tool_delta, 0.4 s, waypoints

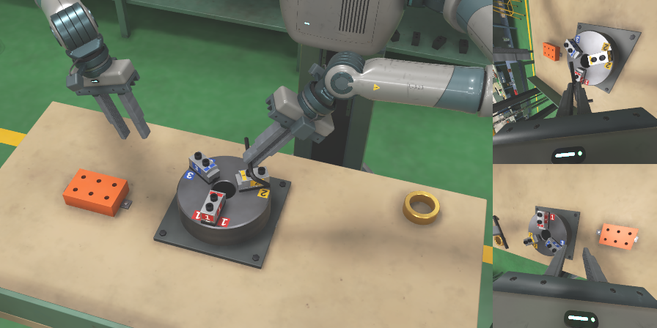R -242 915 912, 30 95 -10, -91 32 29, 41. L 6 908 830, -64 77 -6, 77 64 8, 8. Base. Camera 1137, -1 75 67, 100 1 0

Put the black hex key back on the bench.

R485608494466500500503 L426576464481448426492 B500500500
